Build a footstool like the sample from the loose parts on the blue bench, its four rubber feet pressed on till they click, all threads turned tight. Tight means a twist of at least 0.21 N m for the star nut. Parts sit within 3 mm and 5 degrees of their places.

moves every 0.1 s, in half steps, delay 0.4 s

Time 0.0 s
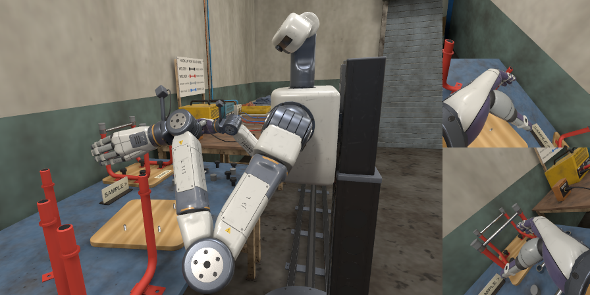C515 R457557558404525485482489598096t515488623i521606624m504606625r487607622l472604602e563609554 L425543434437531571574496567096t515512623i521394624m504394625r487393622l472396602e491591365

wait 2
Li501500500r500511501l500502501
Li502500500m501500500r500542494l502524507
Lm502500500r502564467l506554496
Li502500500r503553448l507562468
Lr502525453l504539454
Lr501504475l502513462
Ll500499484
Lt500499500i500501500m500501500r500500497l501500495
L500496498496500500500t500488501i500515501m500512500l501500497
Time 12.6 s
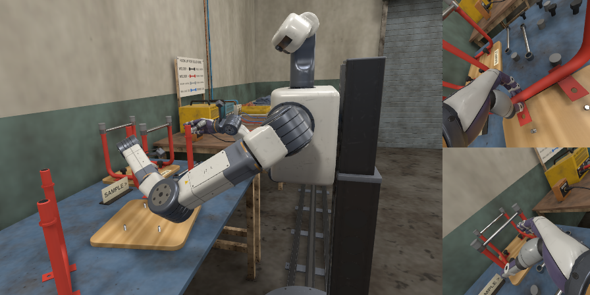C515 R457557558404525485482489598096t515488623i521606624m504606625r487607622l472604602e563609554 L426605501502600500487500401016t515470624i523439625m507439625r490457556l478458551e464579414

hold
hold
L500496496
L499498490
L498500482
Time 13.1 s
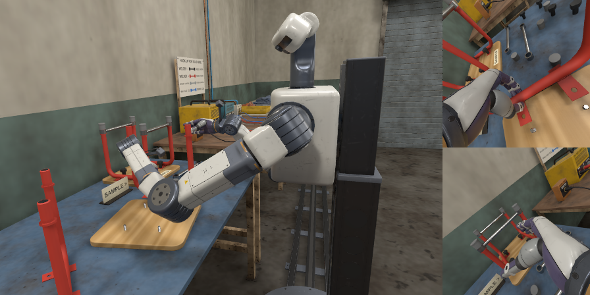C515 R457557558404525485482489598096t515488623i521606624m504606625r487607622l472604602e563609554 L427605501502600499487499401016t515470624i523439625m507439625r490457556l478458551e464578414

L498500478
L498500476
L498502476
L498502482
L499500488
L499496494500500500500
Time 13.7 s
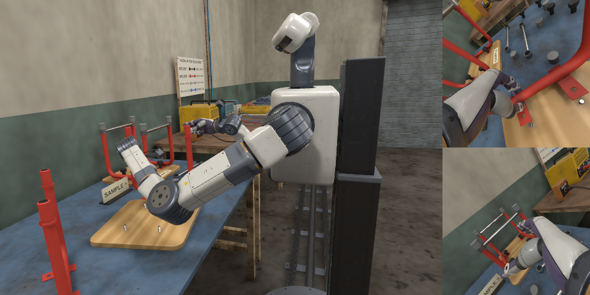C515 R457557558404525485482489598096t515488623i521606624m504606625r487607622l472604602e563609554 L426605498502600499487499401016t515470624i523439625m507439625r490457556l478458551e465579411

hold
hold
hold
L500500498
L500502498
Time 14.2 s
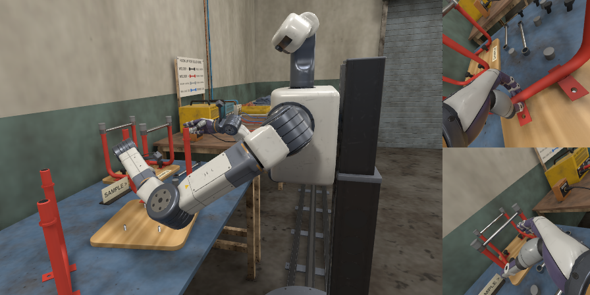C515 R457557558404525485482489598096t515488623i521606624m504606625r487607622l472604602e563609554 L425606494501600499487499401016t515470624i523439625m507439625r490457556l478458551e465580408

L500506498
L502508500
L502508500
L502506500
L500504500
L500504500
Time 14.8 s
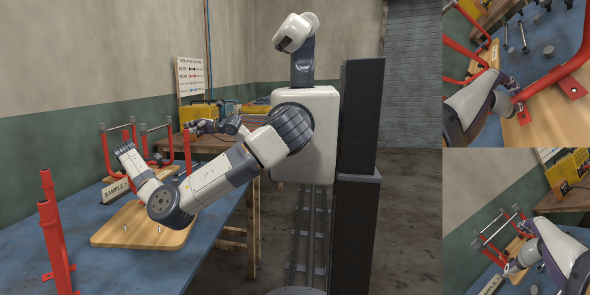C515 R457557558404525485482489598096t515488623i521606624m504606625r487607622l472604602e563609554 L425608493501600499487499401016t515470624i523439625m507439625r490457556l478458551e465580408

hold
hold
hold
L502498498500502498500
L502502498
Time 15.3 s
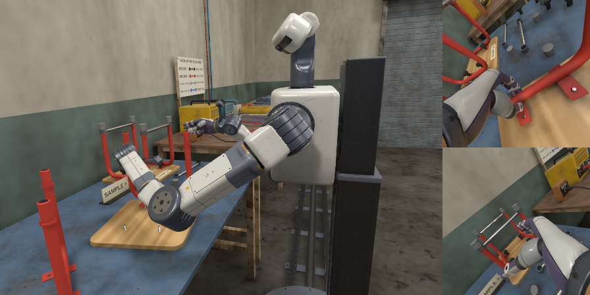C515 R457557558404525485482489598096t515488623i521606624m504606625r487607622l472604602e563609554 L425610494501600499487499401016t515470624i523439625m507439625r490457556l478458551e466581408

L502508498
L502510500
L502508500
L502504500
hold
hold
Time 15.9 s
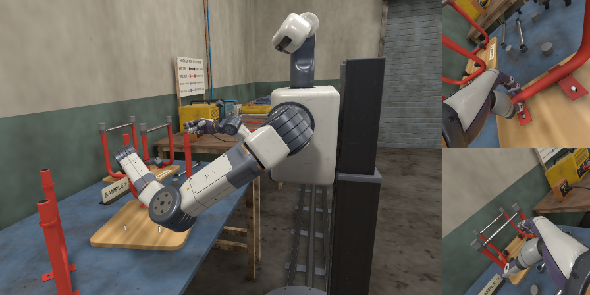C515 R457557558404525485482489598096t515488623i521606624m504606625r487607622l472604602e563609554 L425611493501600499486499401016t515470624i523439626m507439625r490457556l478458551e466582408

hold
L500500500500500500500t501488497i500505499m499506498
Lt501500500i500501500m500501500
Lt500502500i500498500m500498500
Lt500504500i499496500m500496500
Lt500507499i500491499m500491499r500501502l500501501
Lt500506500m500492500r500503503l500502505
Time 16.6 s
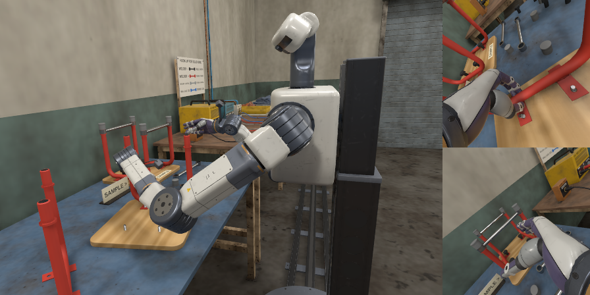C515 R457557558404525485482489598096t515488623i521606624m504606625r487607622l472604602e563609554 L426613494501600499486500401016t515470624i524439626m507439625r490457556l478458551e467583408

Lt500502500m500495500r500502506l500501504
Lr500501504l501502504
L502496500l501501505
L504490498r500500502
L508484499i500501500r500500502
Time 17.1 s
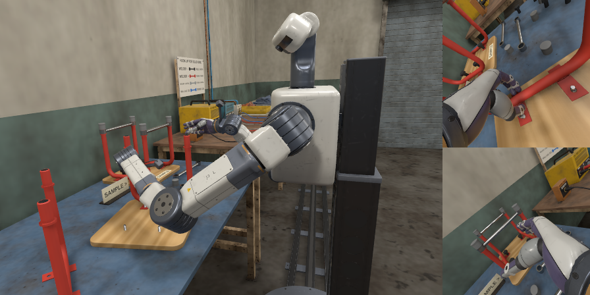C515 R457557558404525485482489598096t515488623i521606624m504606625r487607622l472604602e563609554 L426613493501600499486499401031t515478624i524431625m507431625r490458557l478459552e467582408

L512476499r500500502
L512474499r500500502
L510478499r500500502
L506486499r500500502
hold
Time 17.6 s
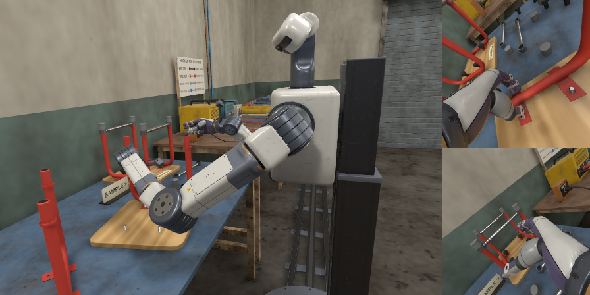C515 R457557558404525485482489598096t515488623i521606624m504606625r487607622l472604602e563609554 L426611493501600499486499401032t515477624i524429625m507429625r490459563l479461559e467582407

hold
hold
hold
hold
hold
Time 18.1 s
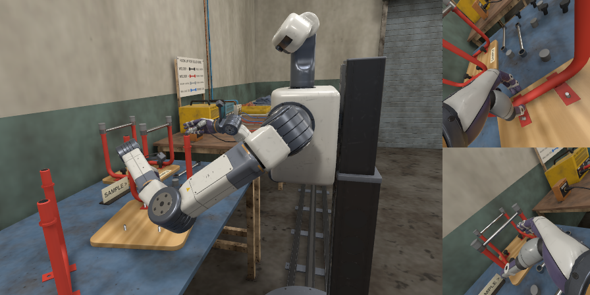C515 R457557558404525485482489598096t515488623i521606624m504606625r487607622l472604602e563609554 L429607493501600499486499401032t515477624i524430625m507429625r490460565l479461559e466581406

L500502502
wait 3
L504490498502498502500t500503500i500497500m499497500
L510478497503494506500
L527468492507488515500
L543462486508484521500m500499500
L558464479512482525500
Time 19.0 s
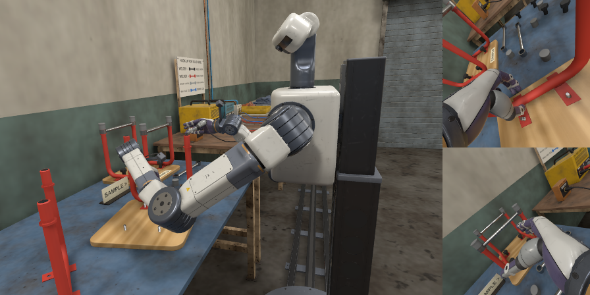C515 R457557558404525485482489598096t515488623i521606624m504606625r487607622l472604602e563609554 L429606493501600500487500401033t515477624i524430625m507429625r490459566l479461559e466582406

L561466473516480527500
L555472467516478525500
L541474461516476521500
L518476453519474518500
L495478445519472516500
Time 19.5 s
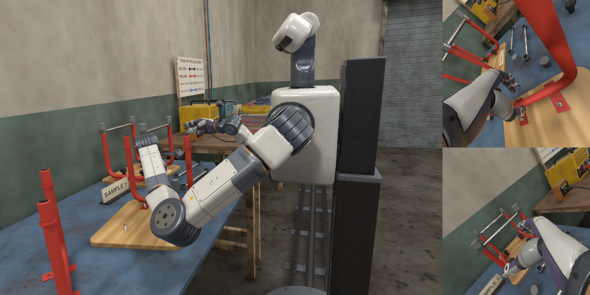C515 R457557558404525485482489598096t515488623i521606624m504606625r487607622l472604602e563609554 L437598490485599506498506400038t515480624i524427625m506427625r490459566l479461559e470585397

L467480439519470510500
L447480435520470506500
L432482432518470506500e534502453
L424484429518470506500
L426486431516470505500
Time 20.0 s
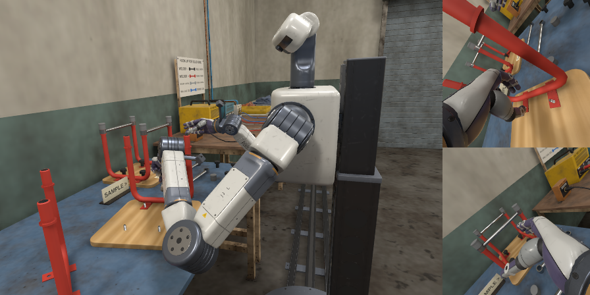C515 R457557558404525485482489598096t515488623i521606624m504606625r487607622l472604602e563609554 L442592479465592515519523404038t515480624i524427625m506427625r490459566l479461559e480590380

L437488440515472507500
L459492460511480507500
L480496478507488507500
L493498491504494504500
hold
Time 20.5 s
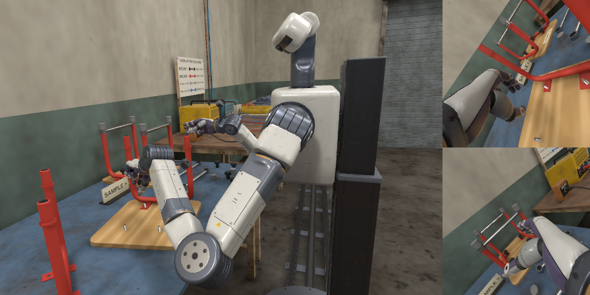C515 R457557558404525485482489598096t515488623i521606624m504606625r487607622l472604602e563609554 L424587462457588519541538417038t515480624i524427625m506427625r490459566l479461559e488590368

hold
hold
R500494500 L500496500
R500484500e500486500 L500486500e500486502
R500472500e502472500 L500472500e500472502
R500464500e504460498 L500462500e500460500
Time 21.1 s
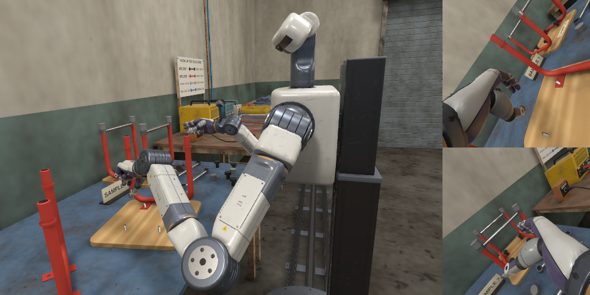C515 R457557558404525485482489598096t515488623i521606624m504606625r487607622l472604602e563609554 L420586458452585520546544423038t515480624i524427625m506427625r490459566l479461559e492592366

R500456500e498456500 L502454500e498456500
R500446500e492452503 L500446500e494452501
R500444500e492452503 L500446500e494452501
R500452500e498454502 L500452500e498454502
R500456500e500456498 L500456500e500456500
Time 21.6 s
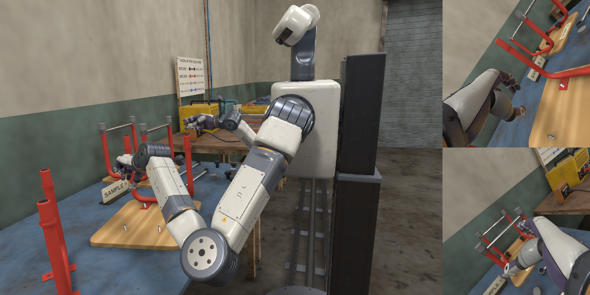C515 R457551558404525485482489598096t515488623i521606624m504606625r487607622l472604602e563605554 L420580458452585520546544423038t515480624i524427625m506427625r490459566l479461559e491587366

R500456500e500456498 L500456500e500456500
R500454500e500456500 L500454500e498454500
R500458500e502456500 L500458500e500456500
R500456500e502456500 L500456500e500456500
R500456500e500456500 L500456500e500456502
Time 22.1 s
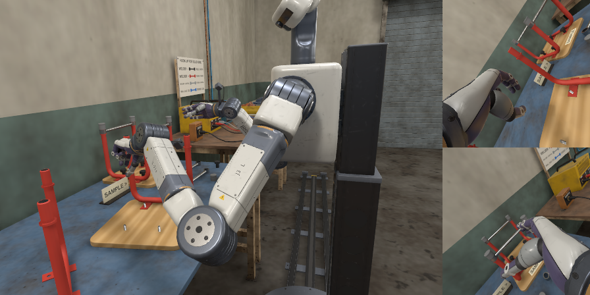C515 R457538558404525485482489598096t515488623i521606624m504606625r487607622l472604602e561593554 L420567458452585520546544423038t515480624i524427625m506427625r490459566l479461559e491575366

R500456500e502456500 L500456500e500456500
R500458500e502456500 L500458500e500456500
R500458500e502456500 L500458500e500456500
R500458500e502458498 L500458500e500456500
R500456500e500456498 L500456500e500456500
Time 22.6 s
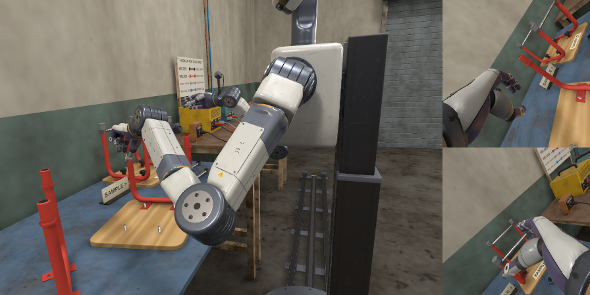C515 R457526558404525485482489598096t515488623i521606624m504606625r487607622l472604602e561581554 L420556458452585520546544423038t515480624i524427625m506427625r490459566l479461559e491564366

R500456500e500456500 L500456500e500456500
R500456500e500456500 L500456500e500456500
R500456500e502456500 L500456500e500456500
R500458500e504456498 L500458500e502456500
R500466500e510458497 L500466500e506458501
